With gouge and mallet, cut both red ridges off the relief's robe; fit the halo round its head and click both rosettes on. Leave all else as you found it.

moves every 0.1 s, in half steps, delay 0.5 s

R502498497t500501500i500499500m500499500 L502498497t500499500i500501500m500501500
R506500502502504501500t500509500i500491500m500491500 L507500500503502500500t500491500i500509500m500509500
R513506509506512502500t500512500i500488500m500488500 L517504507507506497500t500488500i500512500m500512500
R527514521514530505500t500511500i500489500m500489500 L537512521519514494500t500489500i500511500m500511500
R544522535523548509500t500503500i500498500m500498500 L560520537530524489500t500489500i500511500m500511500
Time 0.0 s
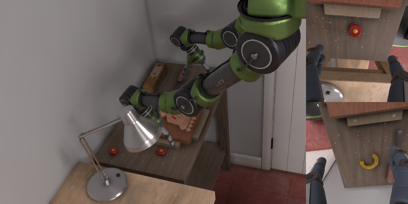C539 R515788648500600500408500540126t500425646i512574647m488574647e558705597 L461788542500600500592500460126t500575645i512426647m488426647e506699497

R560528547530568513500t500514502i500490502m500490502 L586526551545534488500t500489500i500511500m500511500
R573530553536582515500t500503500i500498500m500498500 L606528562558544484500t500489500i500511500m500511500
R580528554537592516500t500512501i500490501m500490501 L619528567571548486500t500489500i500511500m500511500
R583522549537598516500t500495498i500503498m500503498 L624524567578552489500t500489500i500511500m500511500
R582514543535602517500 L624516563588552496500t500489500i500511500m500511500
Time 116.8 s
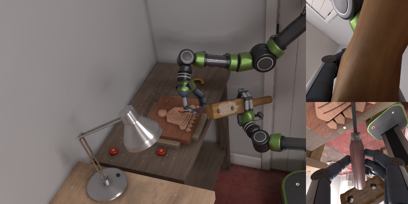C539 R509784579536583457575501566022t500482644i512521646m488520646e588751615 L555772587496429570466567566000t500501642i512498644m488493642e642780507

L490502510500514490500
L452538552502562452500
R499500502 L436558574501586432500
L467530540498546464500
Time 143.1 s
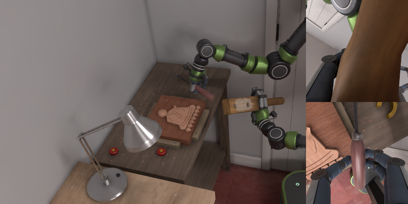C539 R517789625500594534565474571022t500483644i512522646m488521646e610768617 L574777590495437578450569552000t500500642i512498644m488493642e659778498

R612538591543484477500 L541602588472518488500
R615538590540486474500 L539596584474516489500m500504498
R614538588540486472500 L538586575475514490500
R617538587537486468500 L529566560480510493500
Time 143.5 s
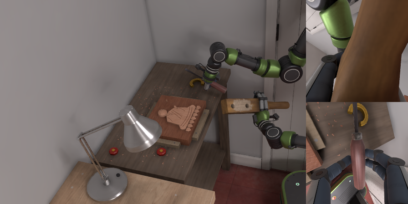C539 R534795641502581559555450567022t500483644i512522646m488521646e624774617 L580794604498446584462578549000t500500642i512498644m488493642e651779501

R616536586536486466500 L522546542483508496500
R611534578533486467500 L513526524
R601530568529486469500 L509512511
R579524551522488476500
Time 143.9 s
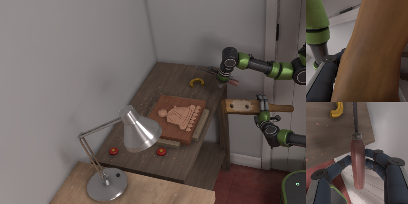C539 R548800654504567574544432559022t500483644i512522646m488521646e636778618 L585808616502455589472585544000t500500642i512498644m488493642e645780505

R558516536515492482500
R534508521
R518502510505498493500
hold
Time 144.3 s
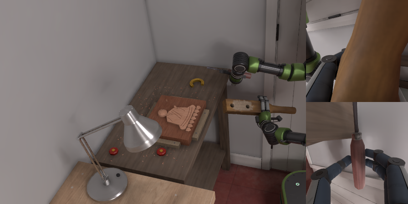C539 R566806668508550586527416547022t500483644i512522646m488521646e650780617 L588817625504462592478590538000t500500642i512498644m488493642e640780511

hold
hold
hold
hold
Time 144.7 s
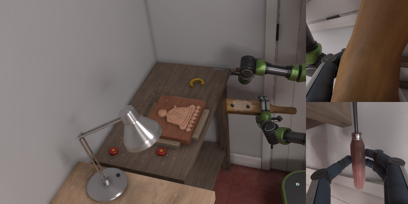C539 R576809676508540591515409539022t500483644i512522646m488521646e659780616 L589818625505462593478590538000t500500642i512498644m488493642e640780511

L501498498
L501498498498500503500
Li500518490m500503499
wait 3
R501492498 L500494500
R501484498e500484500 L500484500e499484502
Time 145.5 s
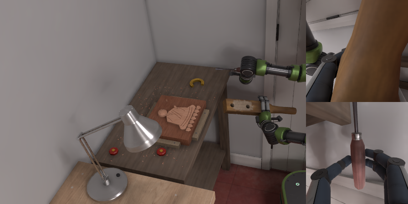C539 R577809676509540591513409538022t500483644i512522646m488521646e659780616 L589818625505462593478590538000t500500642i512498644m488492642e640780511

R501470498e500470500 L501470498e499470502
R501456498e500454500 L503456500e499454502
R502444497e500446500 L503444500e500446500
R502432497e500442500 L503432500e502442497
R502424497e497440500 L503424500e505440493
R501428498e497440500 L501428498e503440495
R501434498e500440500 L501432498e501440498
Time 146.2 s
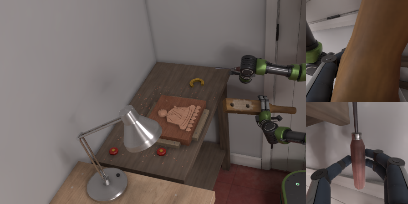C539 R577807676508540591513409538022t500483644i512522646m488521646e659776616 L589815625505462593478590538000t500500642i512498644m488492642e640776511

R503438500e500440500 L501438498e500440500
R503438500e500440500 L503438500e500440500
R503438500e500440500 L503436500e500440500
R501436498e500440500 L503436500e500440500
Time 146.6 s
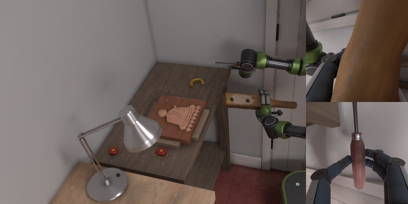C539 R577798676509540591513409538022t500483644i512522646m488521646e659769616 L589807625505462593478590538000t500500642i512498644m488492642e640769511

R502436497e500440500 L503436500e500440500
R502438497e500440500 L503440500e499440502
R502440497e500440500 L503440500e499440502
R501438498e500440500 L501436498e500440500
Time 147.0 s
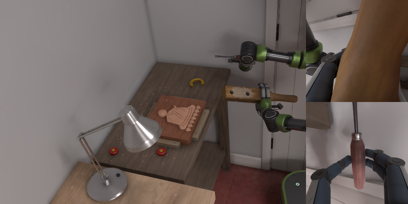C539 R577787676508540591513409538022t500483644i512522646m488521646e659758616 L589796625505462593478590538000t500500642i512498644m488492642e640758510

R501438498e500440500 L501436498e500440500
R501436498e500440500 L501436498e500440500
R504438498e500440500 L503438500e499440502
R504438498e500440500 L503438500e499440502
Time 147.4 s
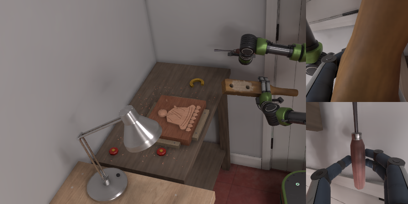C539 R577779676508540591513409538022t500483644i512522646m488521646e659751616 L589787625505462593478590538000t500500642i512498644m488492642e640751510

R504438498e500440500 L503438500e499440502
R501440498e500440500 L503440500e499440502
R501446498e500440500 L503446500e497440505
R501456498e500446500 L503456500e495446507
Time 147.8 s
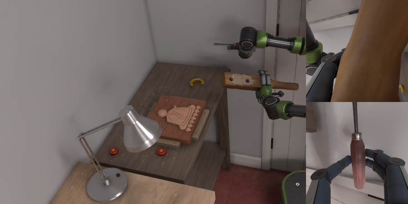C539 R577768676508540591513409538022t500483644i512522646m488521646e659739616 L589777625505462593478590538000t500500642i512498644m488492642e640739510

R501468498e500462500 L503468500e495462507
hold
hold
hold
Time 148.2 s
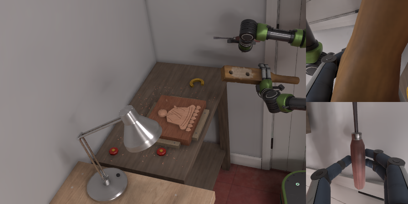C539 R577759676509540591513409538022t500483644i512522646m488521646e659730616 L589768625505462593478590538000t500500642i512498644m488492642e640729510

L501496498
R504496498
hold
hold
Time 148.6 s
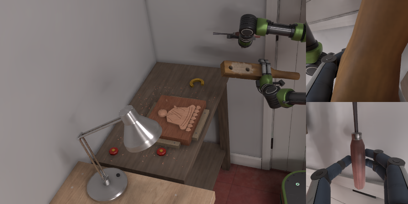C539 R577755676508540591513409538022t500483644i512522646m488521646e659725616 L589763625505462593478590538000t500500642i512498644m488492642e640725511

B501500501
B506500504
B514501508
B522502514
B530503519
B537503524
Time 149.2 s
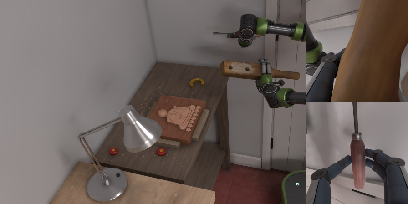C539 R577754676509540591513409538022t500483644i512522646m488521646e659725616 L589763625505462593478590538000t500500642i512498644m488492642e640725511

B544503527
B549504531
B554505534
B557506537
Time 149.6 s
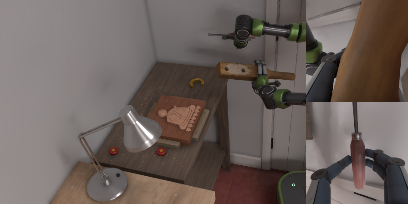C539 R565754673505540592512409539022t500483644i512522646m488521646e649725615 L579763622501463593476590537000t500500642i512498644m488492642e633725510

B559506538
B561506539
B561506539
B560506539
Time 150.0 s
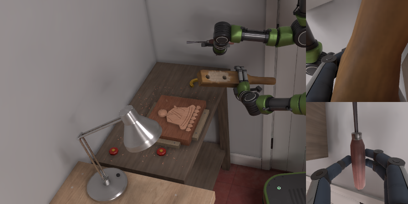C539 R534755664497540592508409540022t500483644i512522646m488521646e623725614 L552763614493463592473590534000t500500642i512498644m488492642e617725507

B558506537
B555505535
B551504532
B545504529
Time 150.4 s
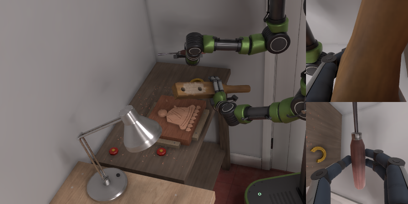C539 R497754647487540591503409540022t500483644i512522646m488521646e592725608 L521763600483462591470590531000t500500642i512498644m488492642e598725501

B539504525
R506496499 B532503521
B525502516
B517501511
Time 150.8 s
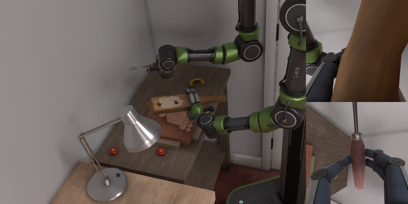C539 R466755629477540589499409540022t500483644i512522646m488521646e564725599 L494763584473463589467590528000t500500642i512498644m488492642e581725494

B509500506
hold
hold
hold
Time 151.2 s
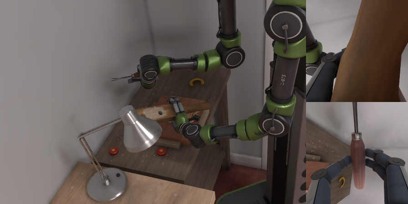C539 R449755616472540587497409540022t500483644i512522646m488521646e550725594 L480763574468462587465590526000t500500642i512498644m488492642e573725490

hold
hold
hold
hold
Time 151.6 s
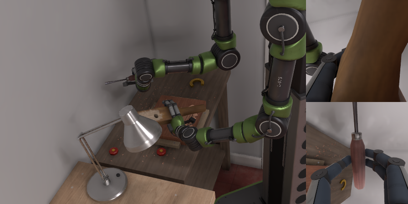C539 R445754614471540587496409540022t500483644i512522646m488521646e545725592 L477763571467462587464590525000t500500642i512498644m488492642e570725488

hold
hold
R509504509501500496500 L504496501
R511512520501500491500
